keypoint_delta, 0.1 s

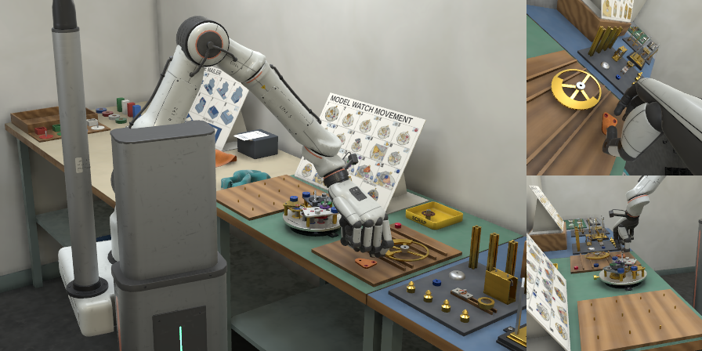R 251 839 1758, -1 100 0, 71 0 -71, 15, tips 24 41 155, 24 92 156, 9 62 105, -14 57 94, -30 55 84. Base. Camera 872, 0 34 94, 100 0 0

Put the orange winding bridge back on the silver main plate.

R500500500503500497497500503t500499500i499500501m500500500r500500500l500500500 B500500500
